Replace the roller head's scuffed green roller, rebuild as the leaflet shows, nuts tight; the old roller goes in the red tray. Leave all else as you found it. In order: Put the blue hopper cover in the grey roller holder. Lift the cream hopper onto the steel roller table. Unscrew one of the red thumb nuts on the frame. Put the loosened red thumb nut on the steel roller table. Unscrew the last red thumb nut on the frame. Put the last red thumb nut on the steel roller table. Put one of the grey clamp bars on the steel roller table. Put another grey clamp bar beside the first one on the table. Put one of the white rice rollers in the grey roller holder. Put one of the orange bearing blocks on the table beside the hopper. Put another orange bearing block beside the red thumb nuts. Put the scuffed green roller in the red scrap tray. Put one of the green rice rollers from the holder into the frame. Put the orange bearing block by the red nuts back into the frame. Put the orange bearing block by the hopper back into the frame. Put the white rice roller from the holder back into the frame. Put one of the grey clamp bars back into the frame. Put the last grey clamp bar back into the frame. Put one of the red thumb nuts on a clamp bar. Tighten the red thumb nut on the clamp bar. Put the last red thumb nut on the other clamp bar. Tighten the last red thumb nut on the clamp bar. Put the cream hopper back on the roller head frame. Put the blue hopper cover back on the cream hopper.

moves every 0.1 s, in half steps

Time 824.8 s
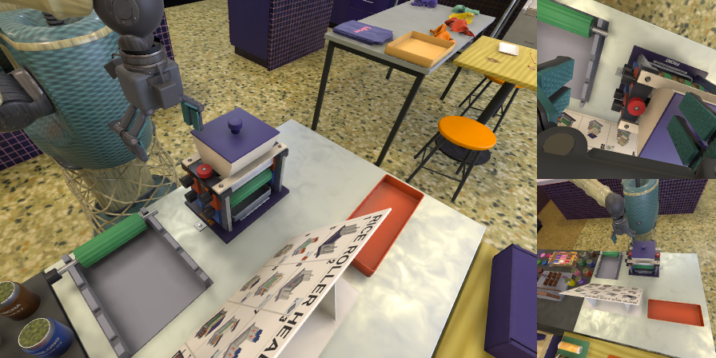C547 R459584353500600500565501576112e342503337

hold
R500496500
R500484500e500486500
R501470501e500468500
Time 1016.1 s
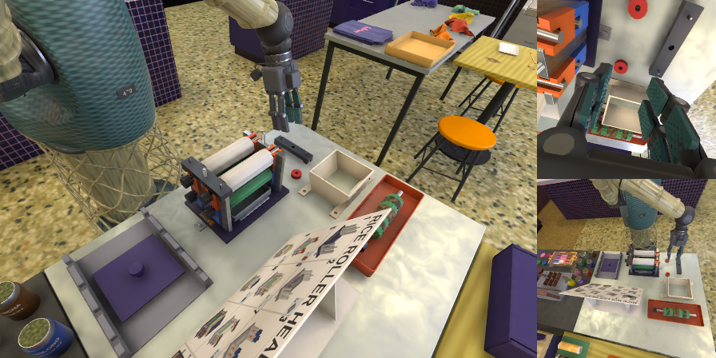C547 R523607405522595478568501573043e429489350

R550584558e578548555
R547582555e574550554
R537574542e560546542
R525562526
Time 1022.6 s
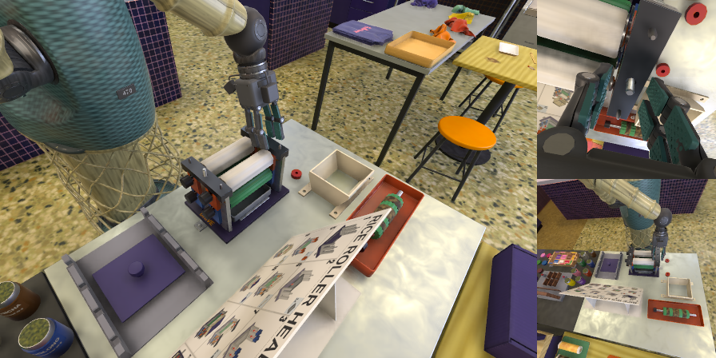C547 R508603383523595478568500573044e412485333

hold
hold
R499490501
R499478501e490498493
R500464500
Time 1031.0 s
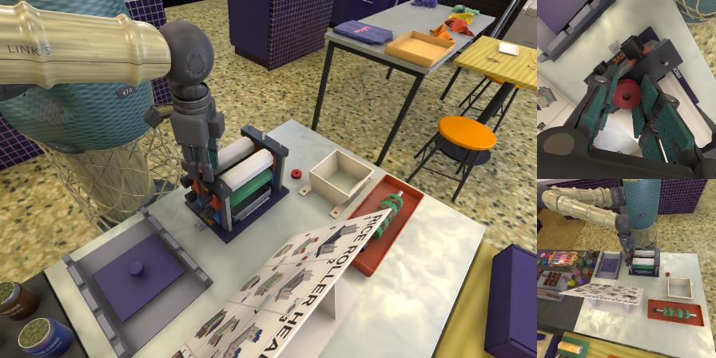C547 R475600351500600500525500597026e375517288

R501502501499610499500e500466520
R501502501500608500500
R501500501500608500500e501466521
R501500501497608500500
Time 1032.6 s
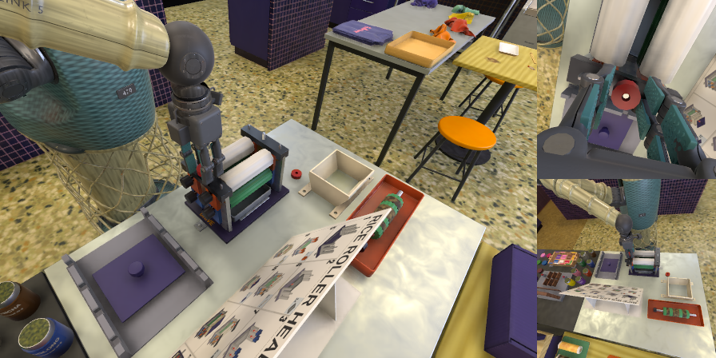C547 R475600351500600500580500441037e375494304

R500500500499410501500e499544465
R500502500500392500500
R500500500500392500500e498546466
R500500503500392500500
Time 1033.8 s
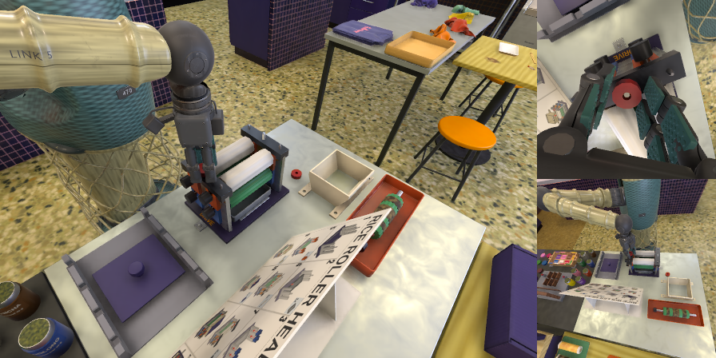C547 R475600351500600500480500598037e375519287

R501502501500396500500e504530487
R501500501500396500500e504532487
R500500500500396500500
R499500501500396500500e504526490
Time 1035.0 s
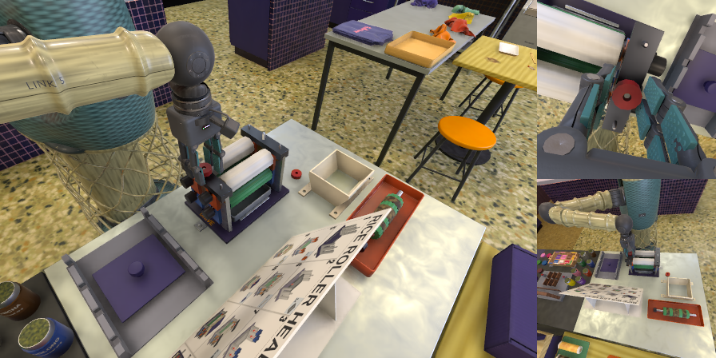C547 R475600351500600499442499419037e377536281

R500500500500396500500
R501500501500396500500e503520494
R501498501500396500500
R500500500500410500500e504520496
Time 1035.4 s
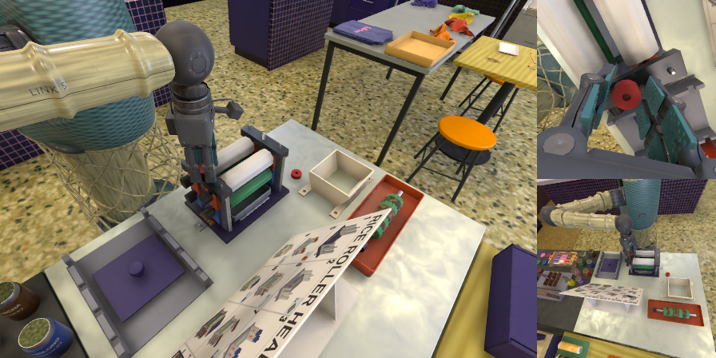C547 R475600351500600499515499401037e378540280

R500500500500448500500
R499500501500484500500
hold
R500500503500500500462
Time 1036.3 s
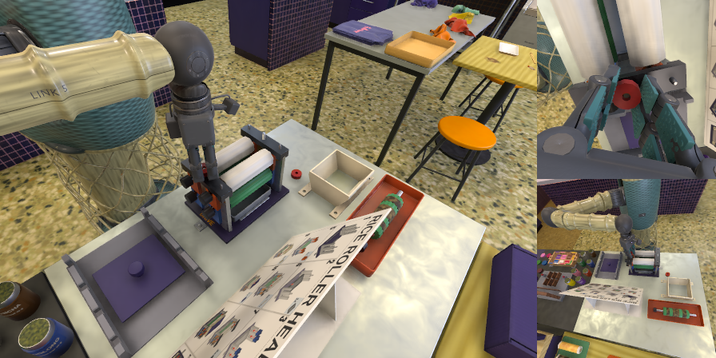C547 R475600351500600499529499404027e378542279

R500500500500544500500
R500500500500588500500e499486504
R501500501500604500500
R501500501500604500500e497478506
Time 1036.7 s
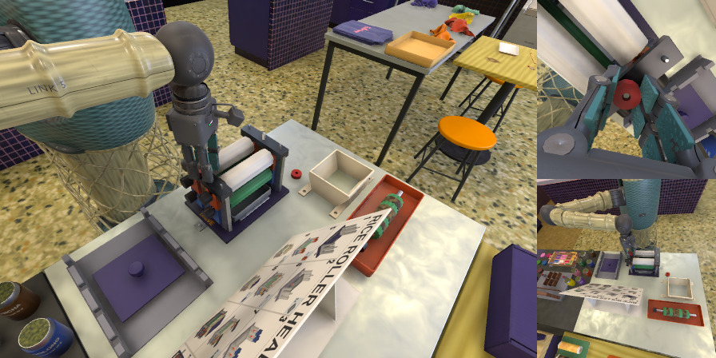C547 R475600351500600499478499402027e378539280

R501500501500604500500e497480506
R501500501500606500500
R501500501500606500500e497478506
R501500501500606500500
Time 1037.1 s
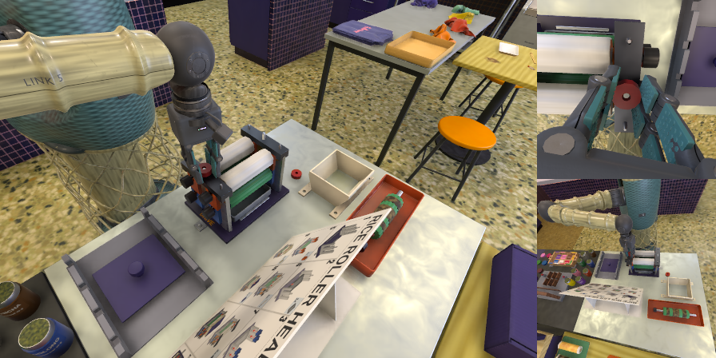C547 R475600351499600499411499454027e377534282

R501500501499606499500e497482506
R501500501499604499500
R501500501500604500500e497478508
R501500501499606499500
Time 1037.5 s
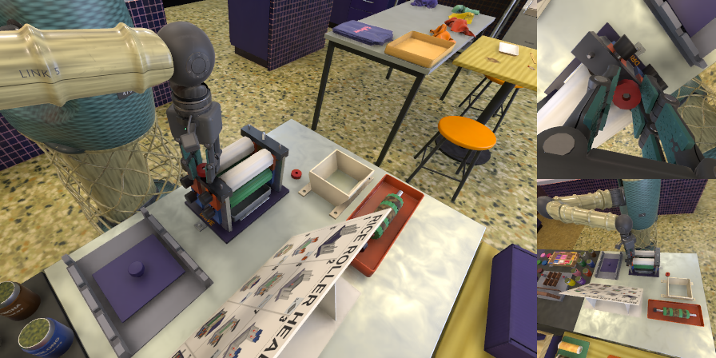C547 R475600351499600499405499531027e376529283

R501500501499604499500e496474510
R501498501499604499500
R501498501499606499500e498474510
R501498501499606499500
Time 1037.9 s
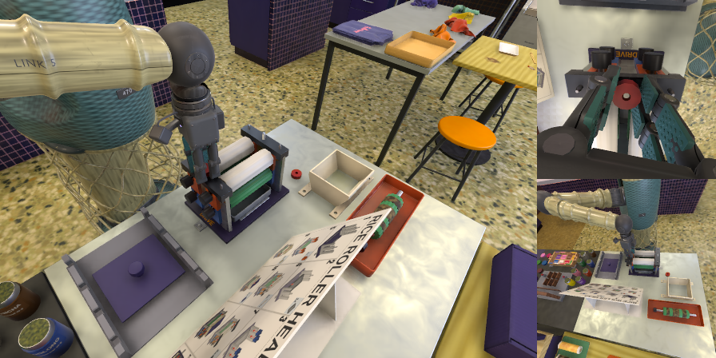C547 R474600351499600500454500589027e376524285

R501498501499604499500e498472513
R501498501499604499500
R501498501499606499500e495468515
R501498501497606500500
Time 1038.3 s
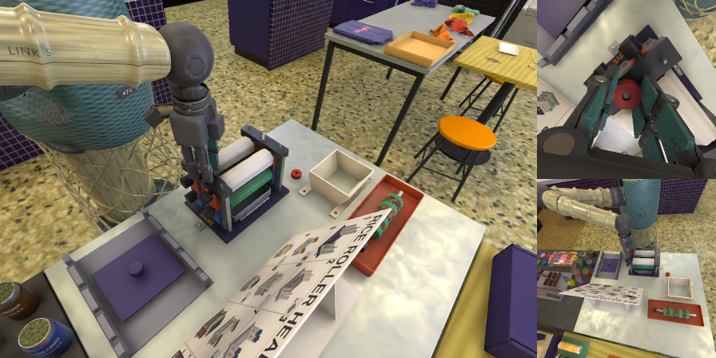C547 R474600351500600500530500595026e375517288

R501498501497606500500e502466520
R501498501497608500500
R501498501500610500500e500462523
R501498501500608500500e501462524
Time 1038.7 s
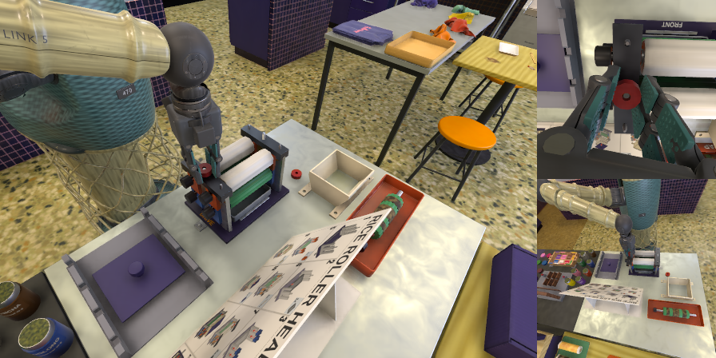C547 R475600351500600500590500544026e375509293

R501498501499608501500e501458527
R501498501499610501500e501456530
R501498501499610501500e502454534
R501498501500612500500e502450537
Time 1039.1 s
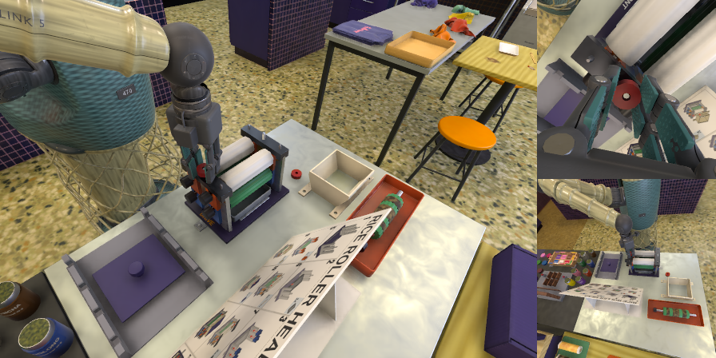C547 R475600351500600500594500465026e375501299

R501498501499602501511e505452537
R501496501499564501500
R500496500500524500500
R499500499
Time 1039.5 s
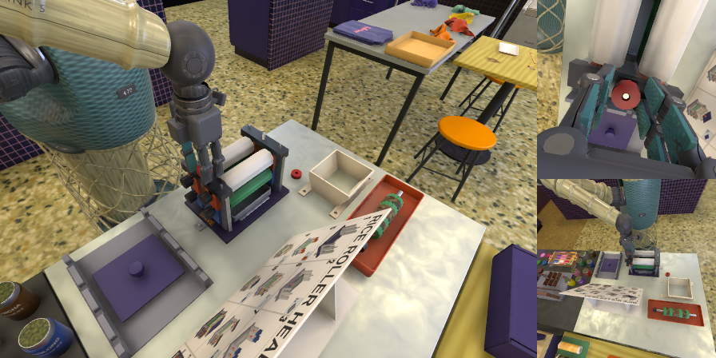C547 R475600351499600500573500431038e375494304

hold
R501500501
hold
hold
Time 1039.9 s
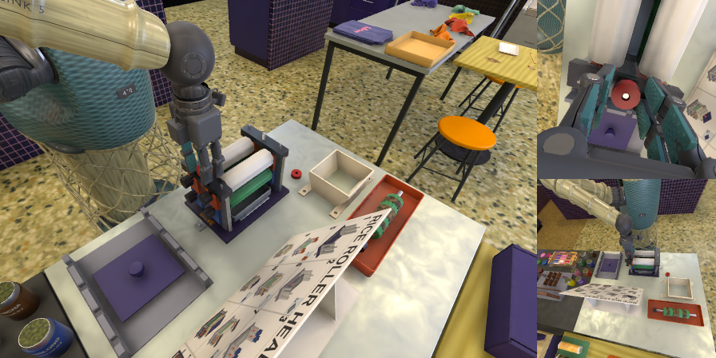C547 R475600351499600500573500432038e375494304

hold
R500500500500454500500e499522482
R501500501500408500500e498544466
R500502500500388500500e498552460
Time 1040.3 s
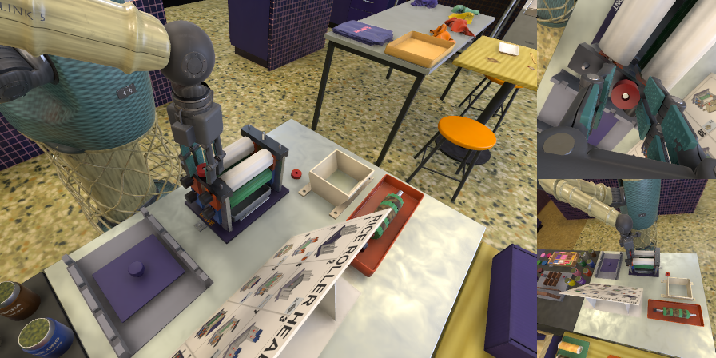C547 R475600351500600499595500469038e375498300

R499500499500388500500e499548465
R499500501500390500500e501544469
R500500503500392500500e502542473
R501500501500394500500e502540476
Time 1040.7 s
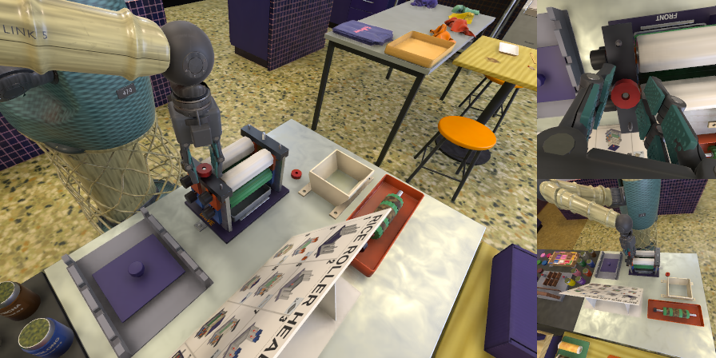C547 R475600351500600499588500548038e375508293

R500500500499394501500e502538479
R500500500499394501500
R500500503500394500500e502534482
R501500501500394500500
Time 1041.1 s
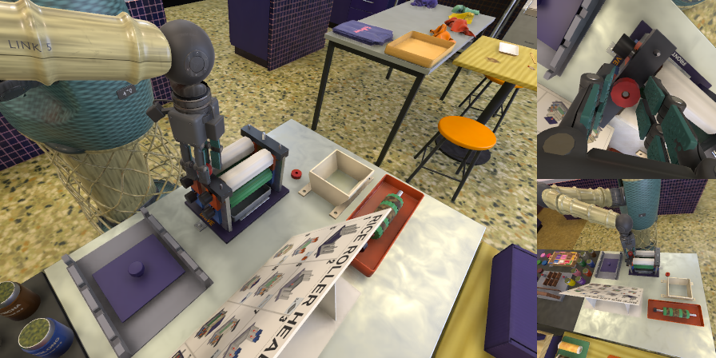C547 R475600351500600499527501596038e375516289

R500502500501394501500e503536480
R500500500501394501500
R500500500500394500500e503534486
R499500501500394500500
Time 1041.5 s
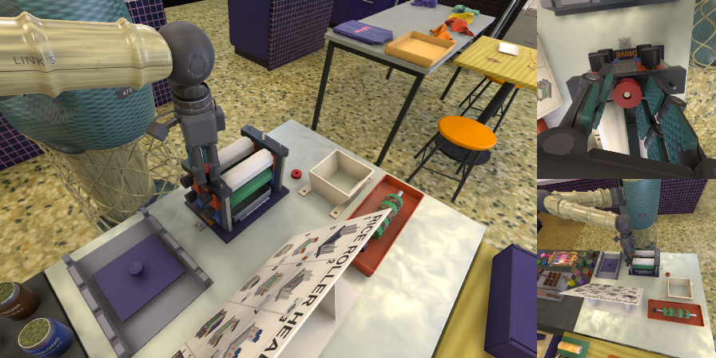C547 R475600351500600499459500591038e376523286

R499500501500394500500e503530489
R501500501500394500500
R501500501500394500500e504526490
R501500501500394500500e506530489
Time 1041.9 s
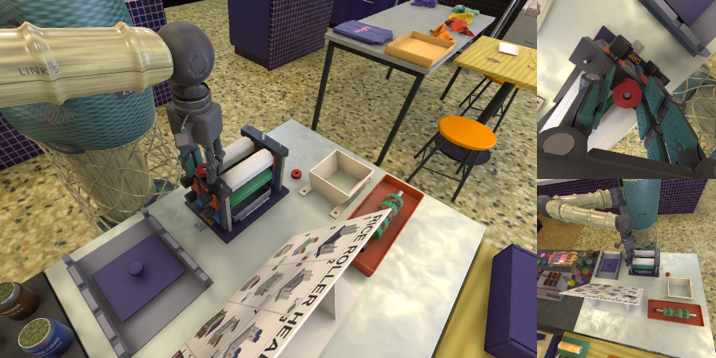C547 R475600351500600499403500525038e376528283

R500500500500394500500
R500500500500394500500e503526492
R499500501500392500500
R499500501500394500500e506526494
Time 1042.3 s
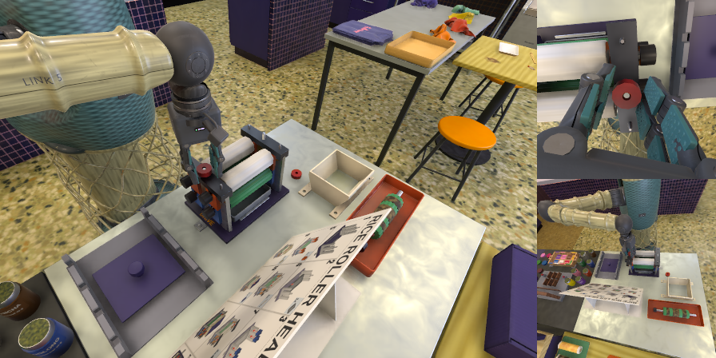C547 R475600351500600499415500448038e377534282

R501500501500394500500
R501500501500394500500e506524494
R500500500499394501500
R499500501499394501500e506522494
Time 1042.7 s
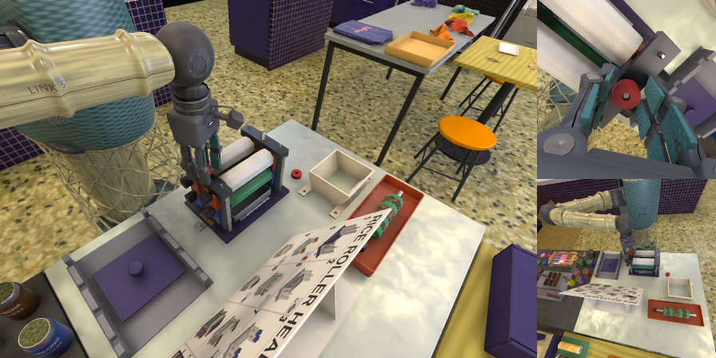C547 R475600351500600499477499403038e378539280

R501498501500394500500
R500500500501396501500e503522494
R500500500501430501500
R500502503500472500500
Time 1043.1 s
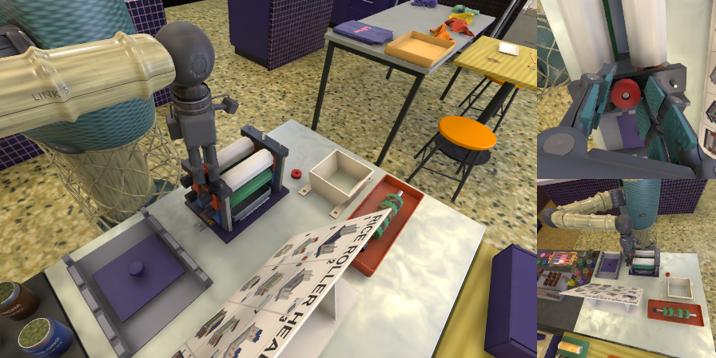C547 R475600351499600499535500406038e378543279

R500500503
R499498501500500500462
R500498500
hold
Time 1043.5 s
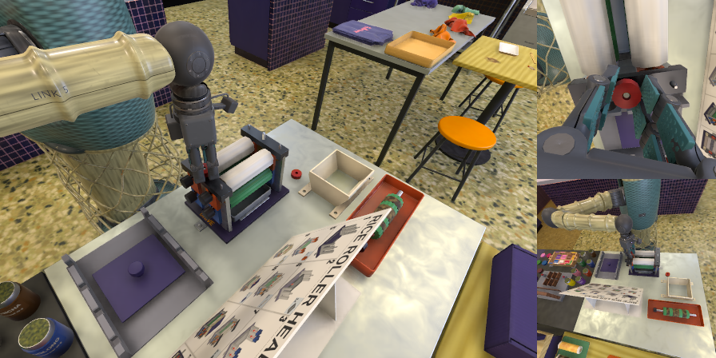C547 R475600351500600499537500407028e378543279

hold
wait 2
R501500501500544500500e499492501
R501500501500588500500e499484504
R501500501500606500500e496480504
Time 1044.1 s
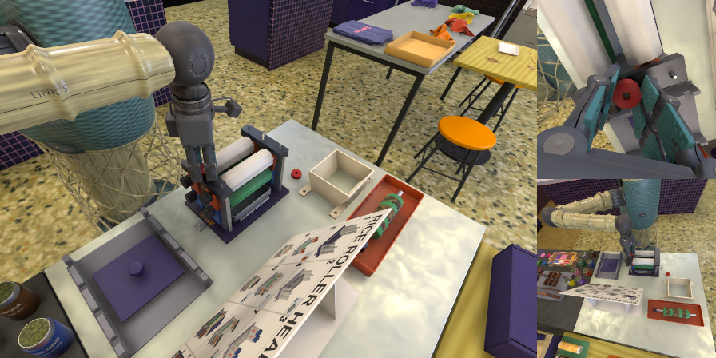C547 R475600351499600499506499400028e378541280

R501500501499606499500e496480504
R501500501499606499500
R501500501500606500500e497480506
R501500501500606500500
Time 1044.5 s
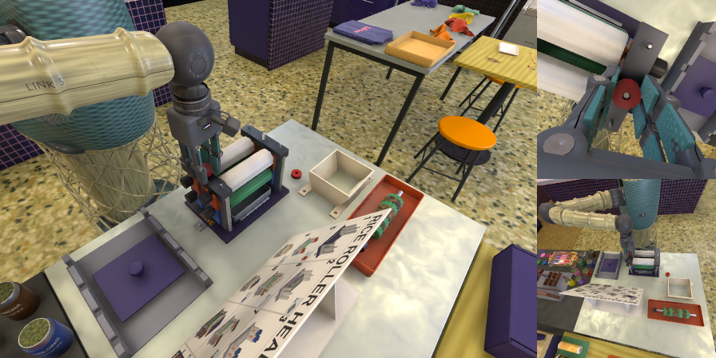C547 R475600351499600500433499425028e377536281

R501500501499606499500e497480506
R501500501499608499500
R501500501500606500500e497476508
R501498501500606500500e497478508
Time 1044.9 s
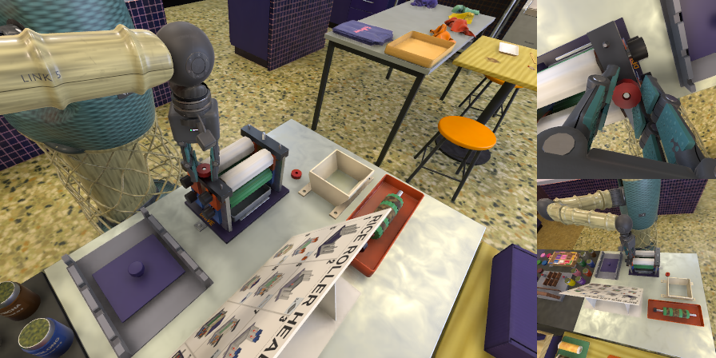C547 R475600351500600499401500486028e377531282

R501498501499606499500
R501498501499606499500e498474510
R501498501500606500500
R501498501500606500500e497474511
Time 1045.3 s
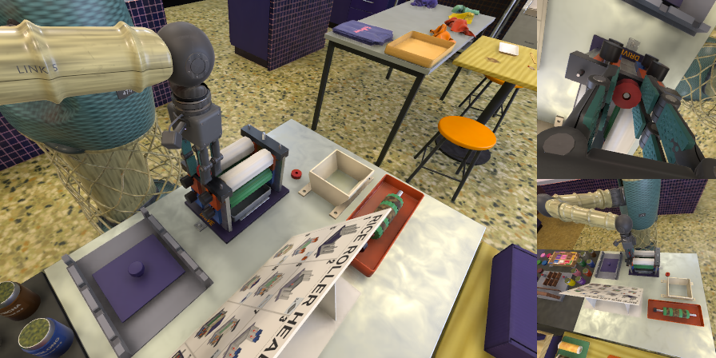C547 R475600351500600500426500568028e376526284

R501498501499608499500
R501498501499606499500e498472513
R501498501499606499500
R501498501500606500500e500470514
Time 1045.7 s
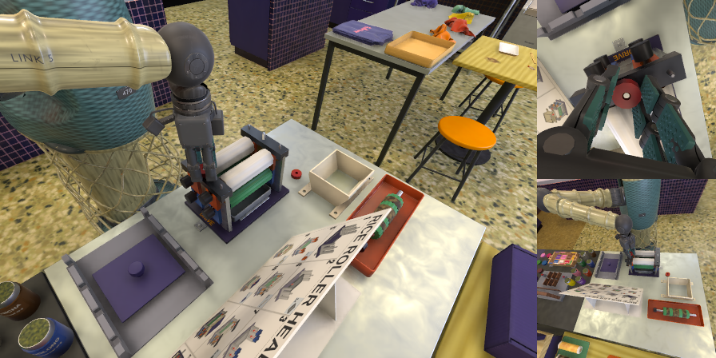C547 R475600351500600500487500599028e375520287

R501498501499608501500e501470516
R501498501499606501500
R501498501499606501500e498462521
R501498501497606500500e500464520
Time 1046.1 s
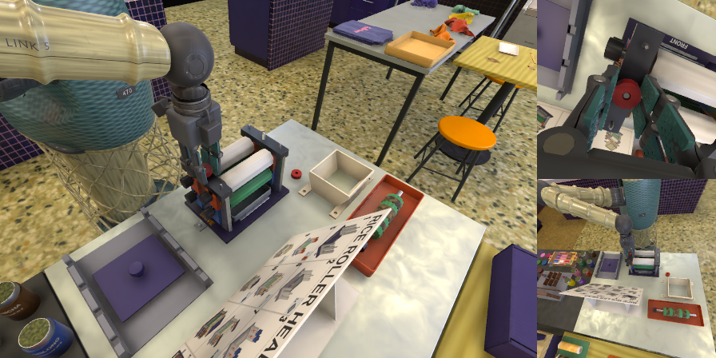C547 R475600351500600500569500572028e375513291

R501498501497606500500
R501498501500608500500e501458527
R501498501500610500500e501460527
R501498501500610500500e501456530
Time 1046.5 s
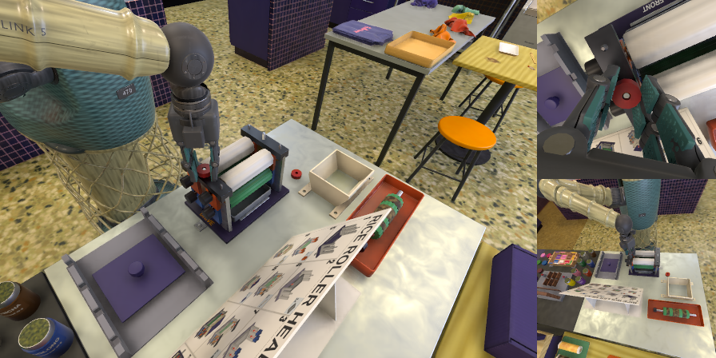C547 R475600351500600500600500500028e375504296

R501496501500610500500e502454534
R501496501500610500510e502454537
R501496501500574500509
R501496501499530501500
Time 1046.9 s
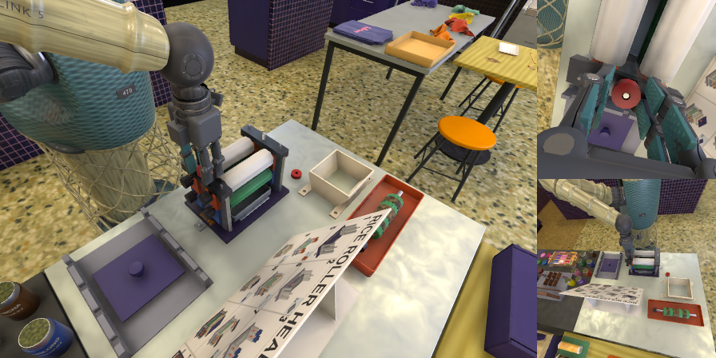C547 R475600351500600500575500434038e375495303

R500500500499506501500
hold
hold
hold
